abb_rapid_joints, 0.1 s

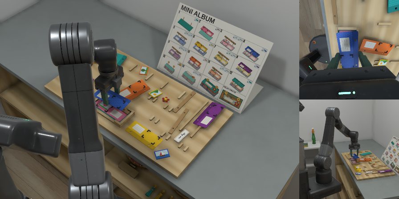R joints -26 31 94 0 54 130, 489 137 97, 1 0 -100, 97 -24 1, 59. Torso joints 415. Camera -380 -340 1145, 63 24 -74, 35 -94 0
MoveAbsJ [-26.1,30.9,94.4,-0.3,54.3,129.9], vmax, fine, tool0;
g_MoveTo 59.0;
Set_torso [415.1];

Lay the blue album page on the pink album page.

MoveAbsJ [-26.7,30.6,95.1,0.2,54.0,135.1], vmax, fine, tool0;
g_MoveTo 51.1;
